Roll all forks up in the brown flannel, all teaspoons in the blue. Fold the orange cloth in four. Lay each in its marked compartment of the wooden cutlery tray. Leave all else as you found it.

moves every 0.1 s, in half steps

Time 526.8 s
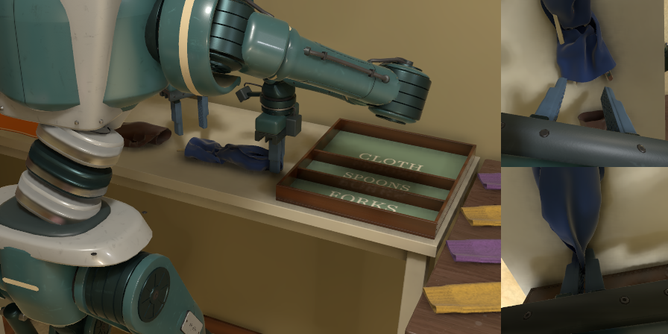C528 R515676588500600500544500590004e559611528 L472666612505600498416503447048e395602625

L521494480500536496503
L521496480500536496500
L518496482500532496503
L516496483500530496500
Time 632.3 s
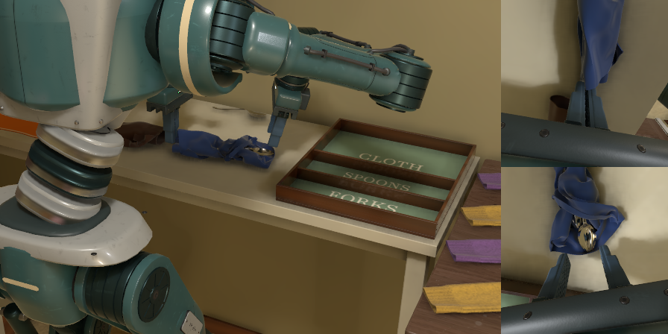C528 R513667604476596511502489599041e560607531 L461674615500600500456499410002e387606624

hold
hold
R497506503497502497497
R491512507492506494500
R485518511487508495497
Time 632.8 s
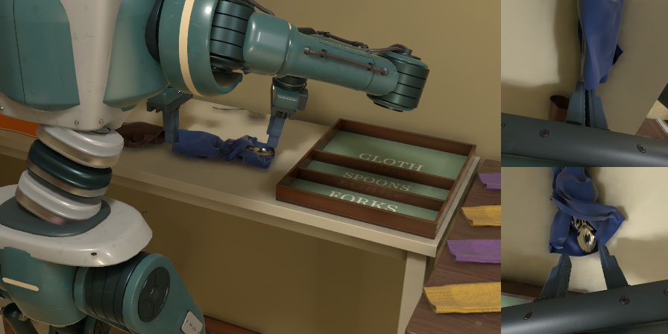C528 R512668605478597509504492600038e559608533 L461674615500600500456500410002e387606624

R485520511486508492500
R488520508490504494497
R491520505494502498500
R495522502
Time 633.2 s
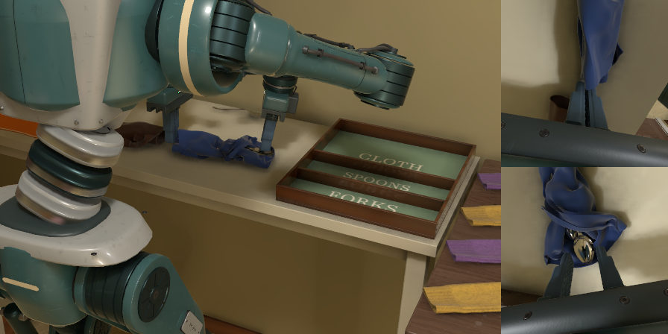C528 R509672607482598502507499600032e555610540 L460674615500600500456500410002e387606624

R495520502
R496514500
R497510501
hold
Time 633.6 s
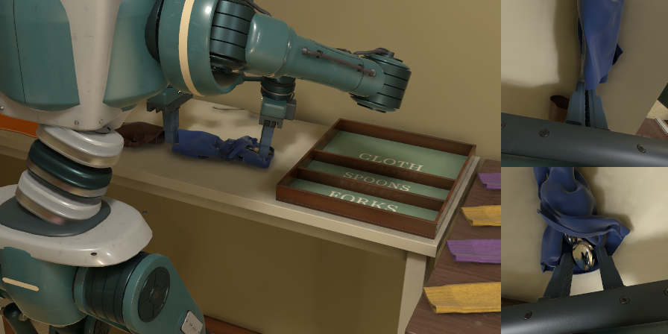C528 R508676607482598501507500600032e554611540 L461674615500600500456500410002e387606624

R500502500
hold
hold
R500500500500500500496
hold
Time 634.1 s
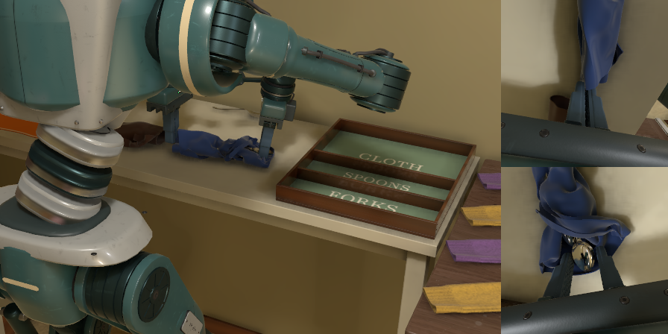C528 R508676607482598502507500600029e554612540 L461674615500600500456499410002e387606624

R500500500500500500496
hold
R500500500500500500496
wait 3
R500496500500500500504
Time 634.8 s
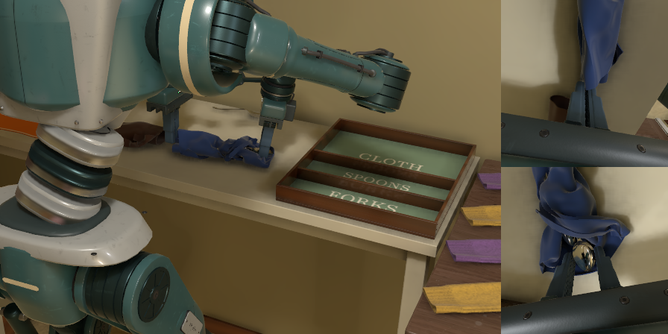C528 R508676607482598502507500600028e554612540 L461674615500600500456499410002e387606624

R500492500
R502486501
R503484499
R501484498
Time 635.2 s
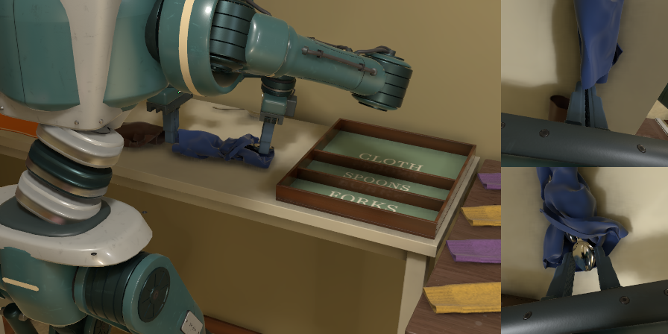C528 R509673607482598502507500600027e554611540 L461674615500600499456499410002e387606624

R503486499
R506490500
R512492498
R519494497499502502500
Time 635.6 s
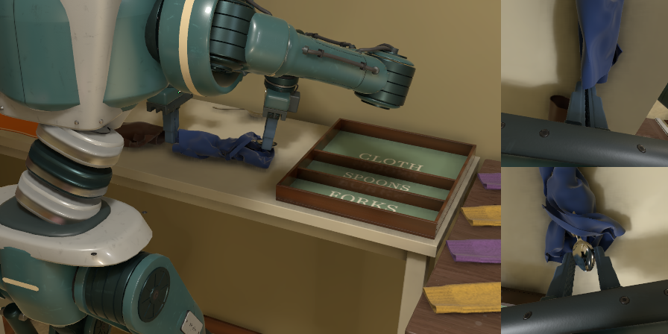C528 R510671606482598501507500600027e555609539 L461674615500600499456499410002e387606624

R528494496
R532496496499502502500
R532496496501504503500
R532496496501504503500e511490483
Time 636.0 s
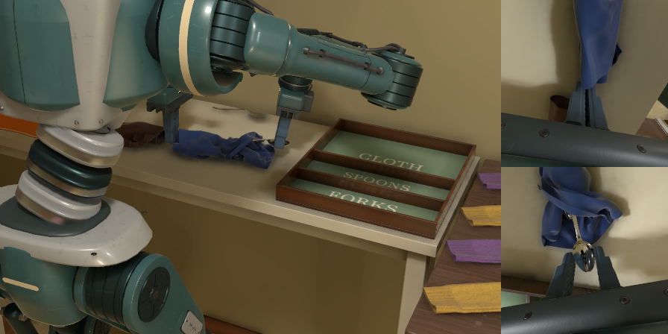C528 R517670605480598502510500599027e557608536 L461674615500600499456499410002e387606624

R529496497e510488487
R523498496499502502500e507490492
R514500497e505496493
hold
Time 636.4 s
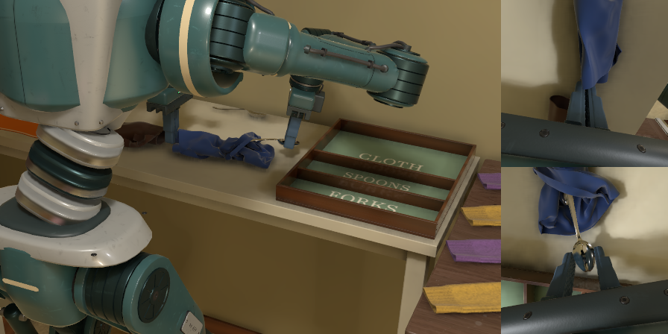C528 R521670605479598502511500599027e559606534 L461674615500600499456499410002e387606624

hold
hold
R500500500
hold
R503498499
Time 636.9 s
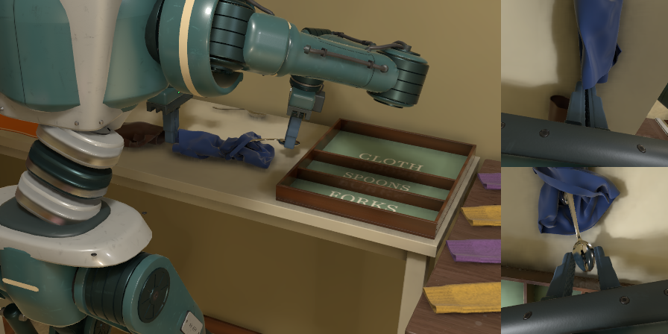C528 R522670605479598502511500599027e559606534 L461674615500600500456500410002e387606624

R507494499
R513490499
R518488499
R520488498
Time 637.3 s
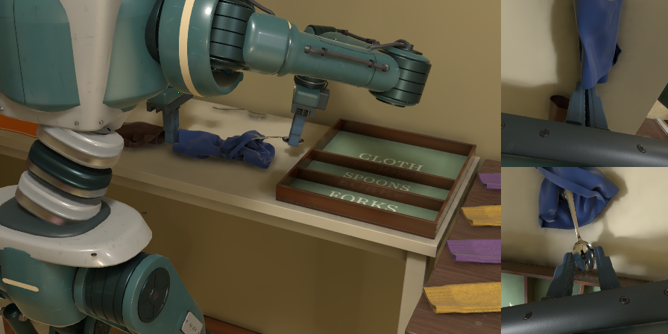C528 R524668605479598502511500599027e560605533 L461674615500600500456499410002e387606624

R522488498
R525490497
R529494497
R532496496
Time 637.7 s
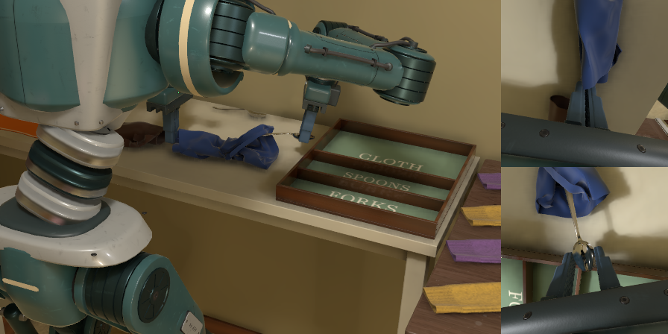C528 R530666604479598502511500599027e561604531 L461674615500600499456499410002e387606624

R534494497
R529496497
R520498498
R513498499
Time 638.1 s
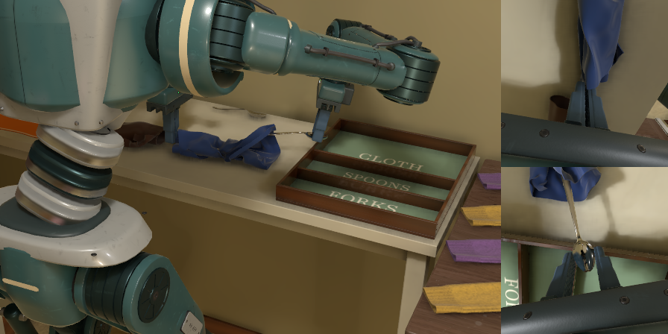C528 R536665603479598502511500599027e562603529 L461674615500600500456499410002e387606624

hold
hold
hold
hold
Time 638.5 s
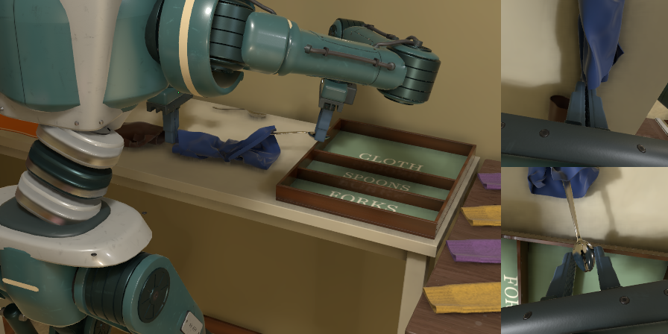C528 R537665603479598502511500599027e562603529 L461674615500600500456499410002e387606624

R506498500
R514496502
R519494506
R524494510
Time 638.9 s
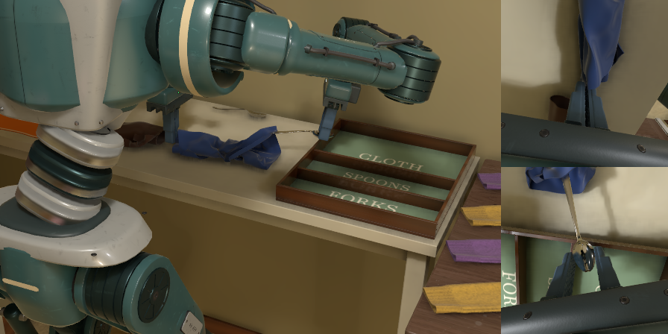C528 R540664604479598502511500599027e562602529 L461674615500600500456500410002e387606624

R521496517
R516496524503504499500
R513496536508508497500
R511498548513514495500
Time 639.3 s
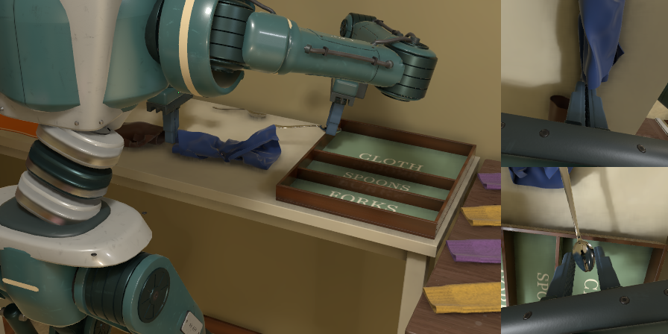C528 R544663609480598505514497599027e561602532 L461674615500600500456500410002e387606624

R508498555518516494500
R508498553518518494500
R507500542515514495500
R506500528510510496500
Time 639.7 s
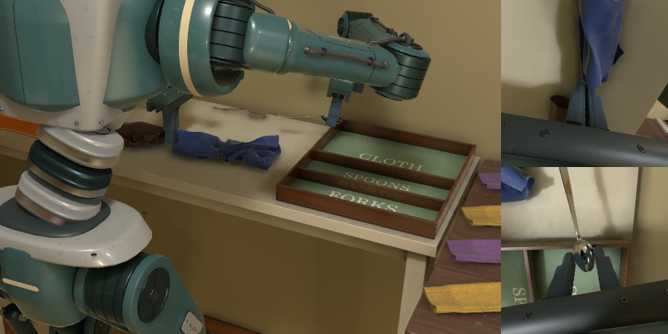C528 R545663620485597519525485596027e559604535 L461674615500600500456500410002e387606624

R503500514505506498500
hold
hold
R495502511502504501500
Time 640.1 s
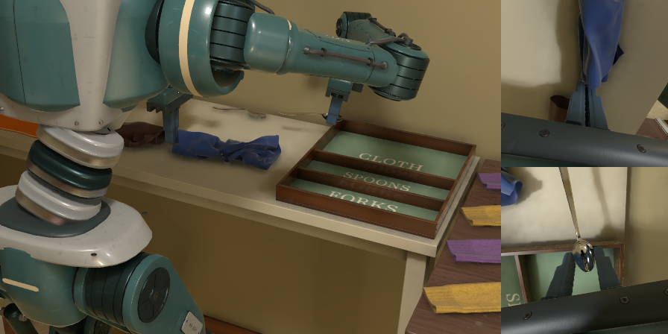C528 R545663622487597522528483595027e559604536 L461674615500600500456499410002e387606624

R491504522502510501500e493498517
R484508534504514500500
R481510542506518500500
R481514542506518500500
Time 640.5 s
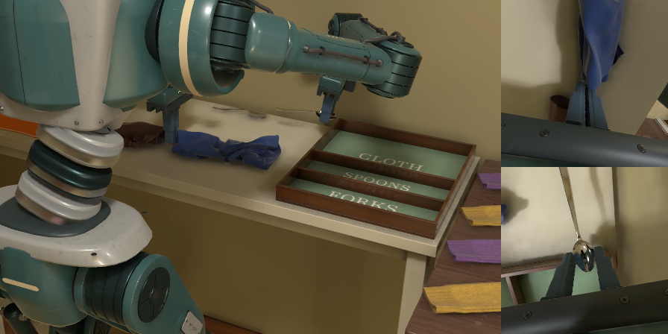C528 R542664629489596526537480591027e557605540 L461674615500600500456500410002e387606624

R484514539506516500500
R489516528504510500500
R496516516503506499500
R497522507503504499500
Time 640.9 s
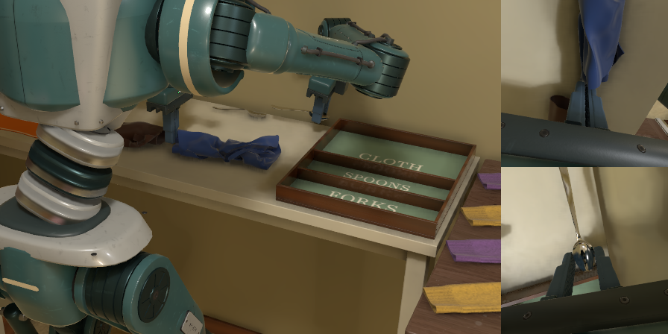C528 R540668635491595529545478586027e553607545 L461674615500600500456499410002e387606624

R499526508504504500500
R499526508
R498522506502502501500
R499518502
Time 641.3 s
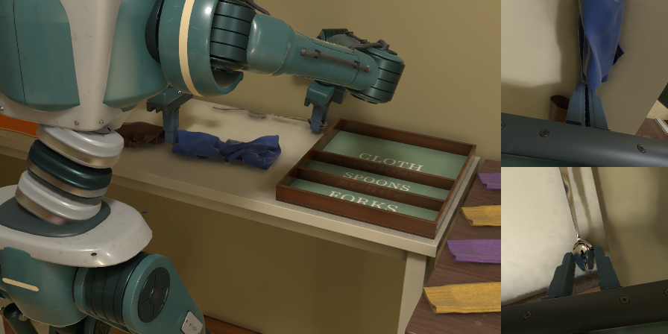C528 R539673637492595532547476585027e552610546 L461674615500600499456499410002e387606624

R499512502
hold
R500502500
hold
hold
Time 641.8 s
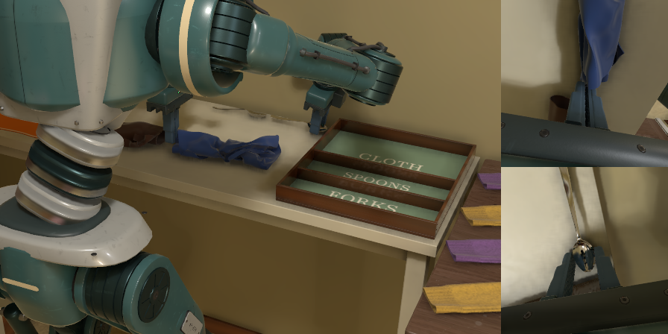C528 R539675637492594532547476585027e551610546 L461674615500600500456499410002e387606624

hold
hold
R500500500500500500510
R500500500500500500508
hold
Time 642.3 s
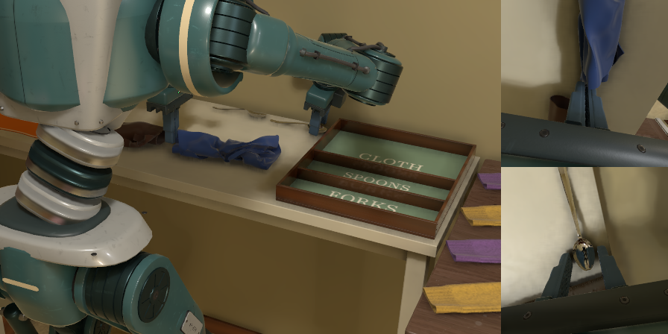C528 R539675637492594532547476585035e551610546 L461674615500600500456499410002e387606624

hold
hold
hold
R499490497
R498480495
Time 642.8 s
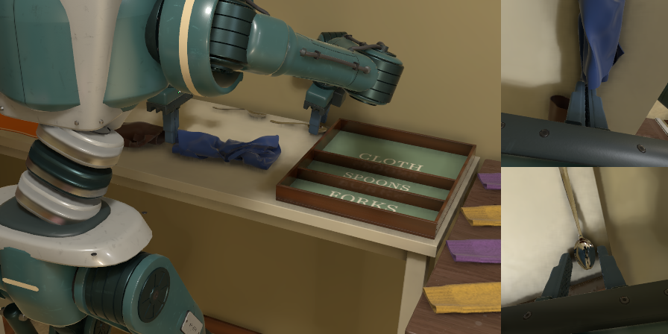C528 R539674637492594532547476585035e551610546 L461674615500600499456499410002e387606624

R497468490
R496464490
R495468491
R495476491
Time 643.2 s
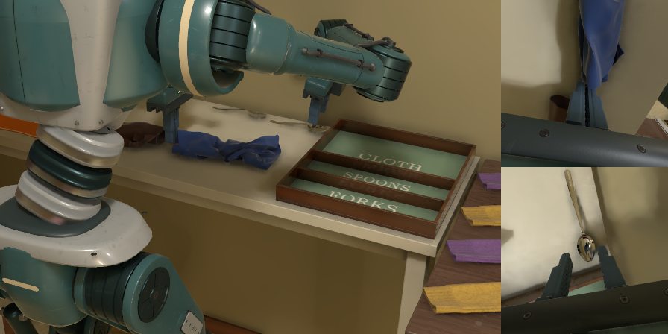C528 R538667635492594532547475585035e554608543 L461674615500600499456499410002e387606624

R498488495500500500500
hold
R500500500
hold
R498500499
R495498496
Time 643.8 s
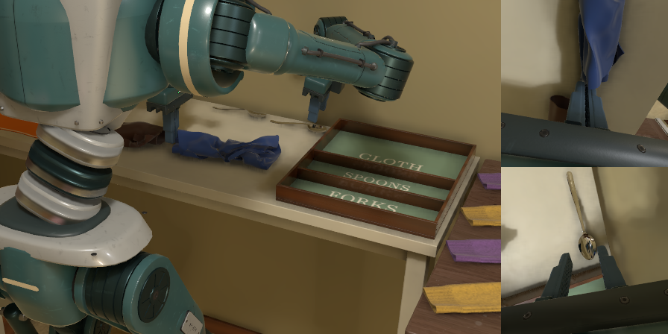C528 R538666634492594532547475585035e555607543 L461674615500600500456499410002e387606624

R489498491500500500497
R480496481e509492489
R471494475
R466490471
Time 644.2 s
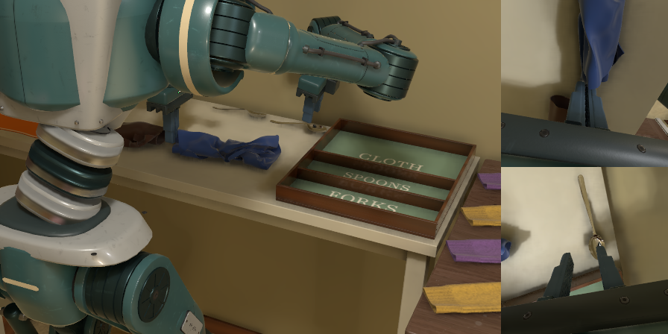C528 R534665631492594532547475585032e556606540 L461674615500600500456499410002e387606624

R464492466
R463492463
R465494464500500500497
R469496466
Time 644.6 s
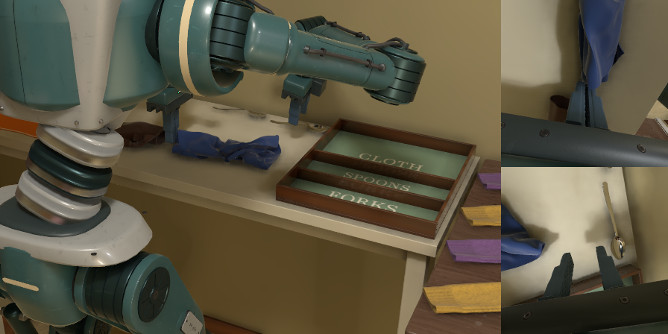C528 R526663623492594532547475585029e558606535 L461674615500600499456499410002e387606624

R472500467497496501500
R474502468495486502500
R474504463492478503500
R475506462489472506500
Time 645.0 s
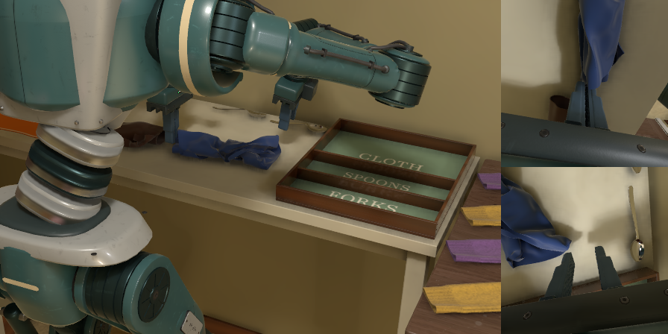C528 R520663615488595528539478589029e560606532 L461674615500600499456499410002e387606624

R474508463489466506500
R477508467489466506500
R482506471489468506500
R487506479490474504500
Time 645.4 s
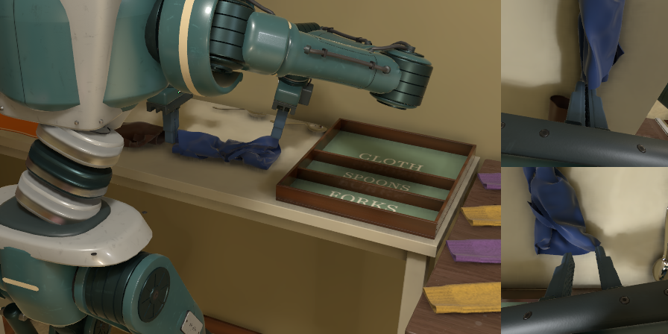C528 R515665608478596516516487598029e560606531 L461674615500600500456500410002e387606624

R490504487495484502500
R494502493497492501500
R499500497
hold
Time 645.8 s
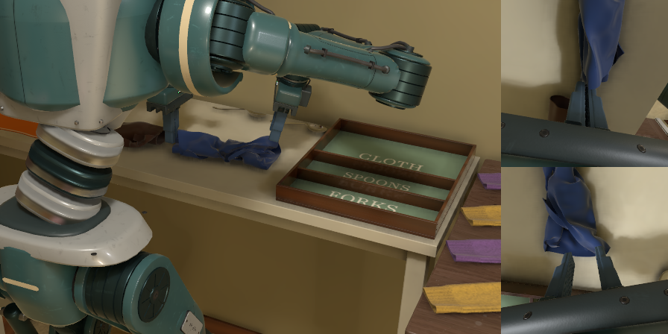C528 R514665606476596511508490599029e560606532 L461674615500600500456499410002e387606624

hold
R498506499499496497495
R496512500500492496500
R492518499500488494494
R492522499500488494500
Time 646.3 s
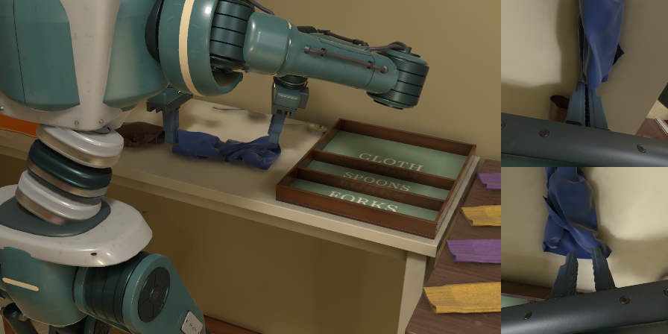C528 R513668606479597510502490599018e559607533 L461674615500600500456499410002e387606624

R494524500500492494497
R496524500500496496500
R496522500
R497520501
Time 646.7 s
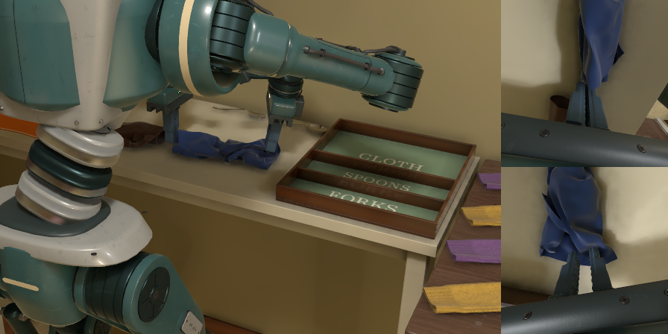C528 R512673606481598509498490600015e557609535 L461674615500600500456499410002e387606624

R497516501
R498512499
R500506500
hold
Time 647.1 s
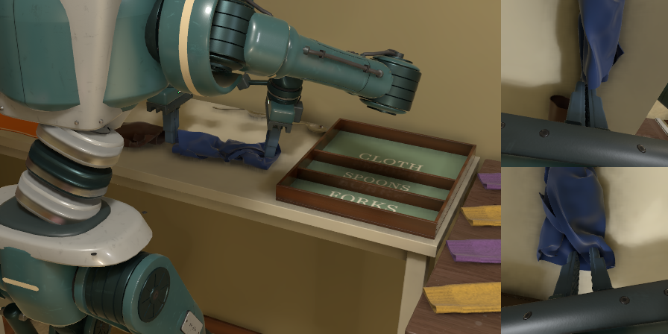C528 R511676606481598509498490600015e557610535 L461674615500600500456500410002e387606624

hold
hold
R500500500500498500497
hold
R500500500500500500497
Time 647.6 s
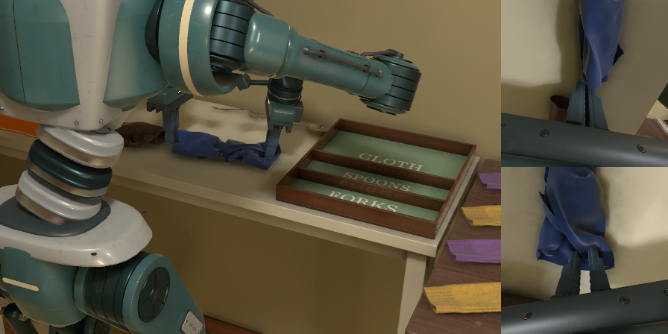C528 R511676606481598509497490600012e557610535 L461674615500600500456499410002e387606624

R500500500500500500497
hold
R500500500500500500497
hold
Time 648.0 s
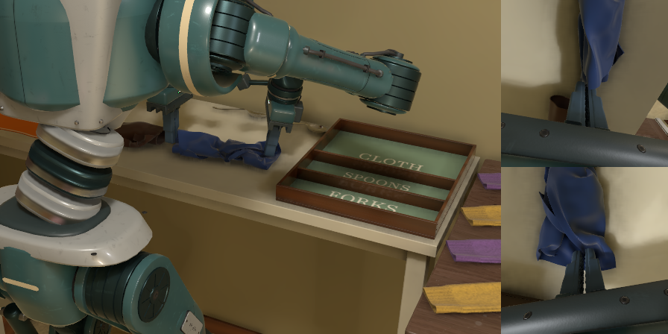C528 R511676606481598509498490600002e557610535 L461674615500600500456499410002e387606624

R500500500500500500497
hold
hold
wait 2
R499496502500500500507
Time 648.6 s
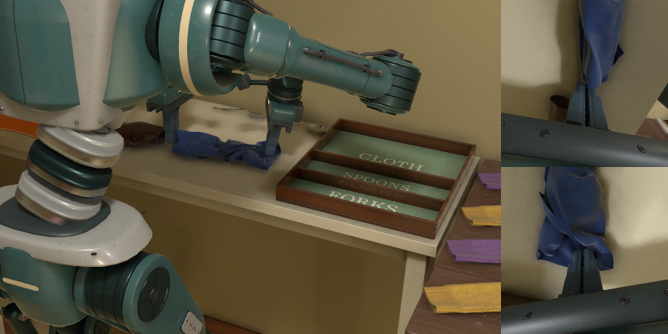C528 R511676606481598509498490600001e557610535 L461674615500600500456499410002e387606624

R496490505
R493484508e501490509
R493480508e500490511
R494476510e500490511
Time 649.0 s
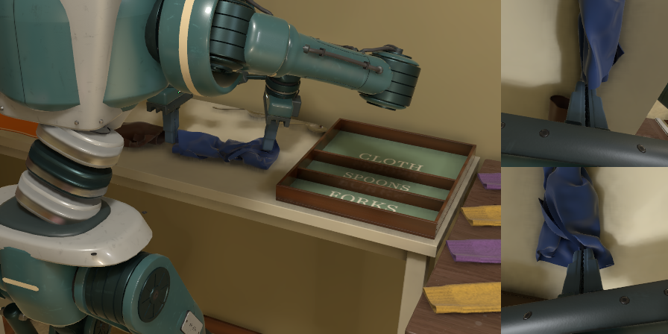C528 R510673607481598509498490600002e557609537 L461674615500600500456499410002e387606624

R492472514
R491474511
R492478510
R494484508
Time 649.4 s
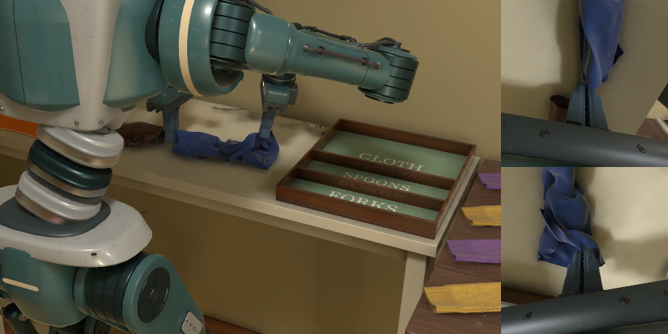C528 R508667610481598509497490600002e556607540 L461674615500600500456499410002e387606624

R497488507
R498494504
hold
hold
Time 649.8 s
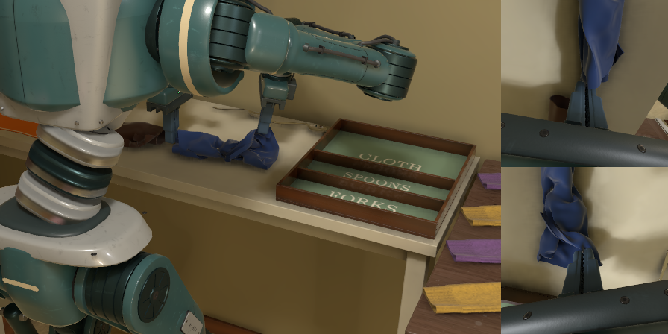C528 R508665611481598509497491600002e556606541 L461674615500600500456500410002e387606624

R492500503502500501500
R483500510502498501500
R472502516502494501500
R466502521503492503500
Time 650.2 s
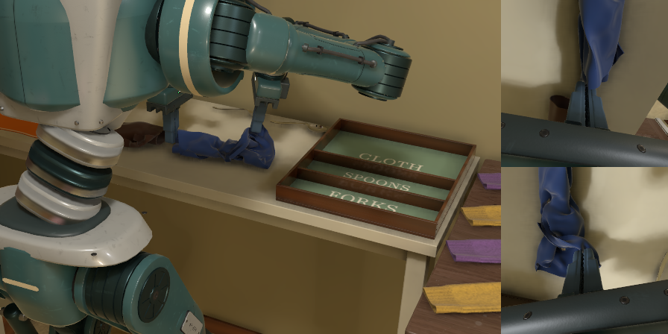C528 R503666613480597510495489599002e554607543 L460674615500600500456500410002e387606624

R468502521503494503500
R470502520503494503500
R473508517504494502500
R479518515504494502500
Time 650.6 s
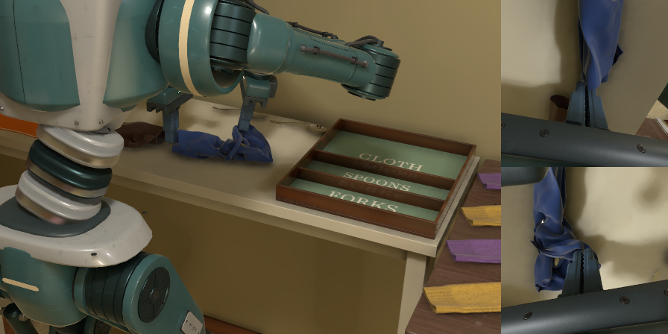C528 R497666617478597511491487599002e551609548 L461674615500600500456500410002e387606624

R483526515505494504500
R486528514503496503500
R489526511503496503500
R493518506
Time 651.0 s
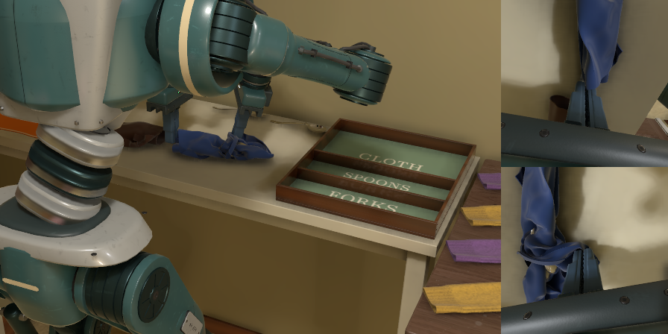C528 R494673620475596512487484598002e548612550 L461674615500600500456499410002e387606624

R497510503
hold
hold
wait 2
R500498500500500500510
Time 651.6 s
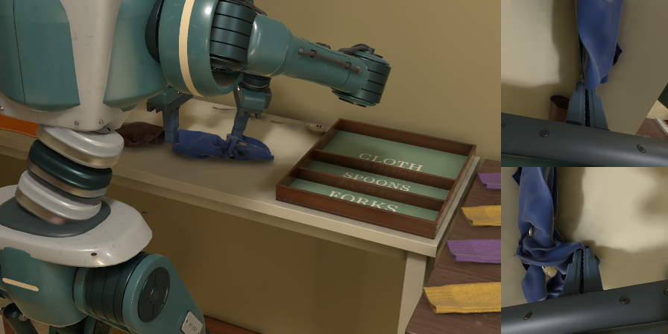C528 R494673620475596512487484598002e547613550 L461674615500600500456499410002e387606624

R500496500500500500515
R499494502
R499492502500500500509
R500486500
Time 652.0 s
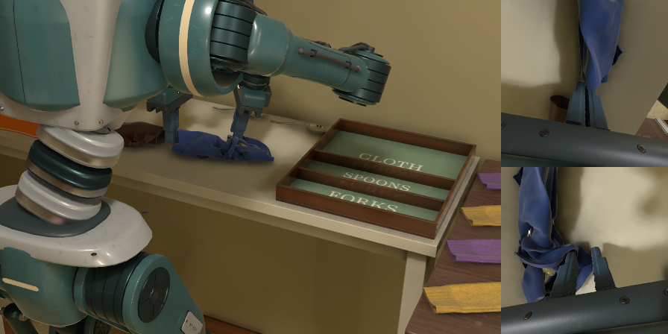C528 R494672620475596512487484598020e547612550 L461674615500600499456499410002e387606624

R501480498500500500503
R502472496
R502466494
R502470494
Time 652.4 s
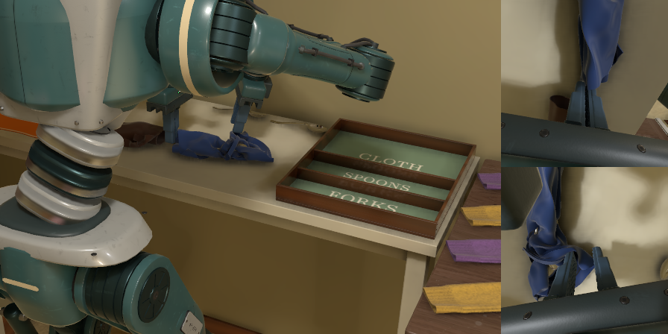C528 R494666620475596512487484598023e549610549 L461674615500600499456499410002e387606624

R502478494
R502488496
R500496500500498500503
hold
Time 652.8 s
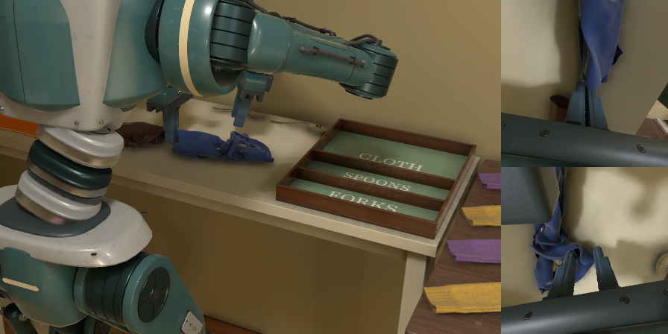C528 R494663619475596512487484598026e550609549 L461674615500600500456499410002e387606624

hold
hold
hold
R505502493499504502500
R512504486500508504503e515496480
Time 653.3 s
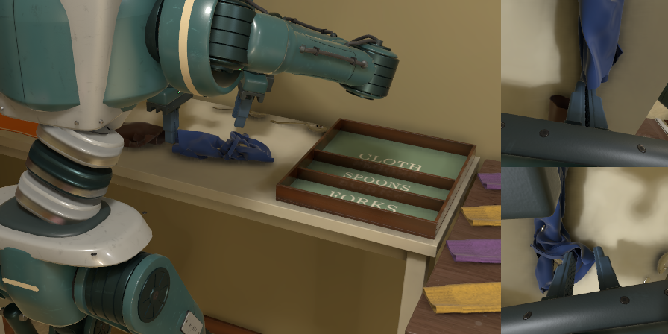C528 R495663618474596512488484598026e550609549 L460674615500600499456499410002e387606624

R522504477500510511500
R530506469500514515503
R535510462500516515500
R538508459499518517500
